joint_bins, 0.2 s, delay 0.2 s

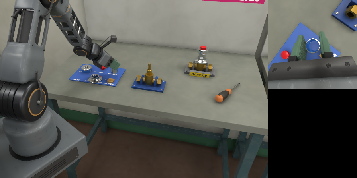R joints -28 31 116 -97 32 -47, 547 149 895, 69 -23 -68, -30 -95 1, 31. Torso joints 476. Base. Camera -95 -588 1430, 59 57 -57, 68 -73 -2

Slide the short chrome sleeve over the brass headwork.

142 119 123 152 130 100 68 128 128 128 128
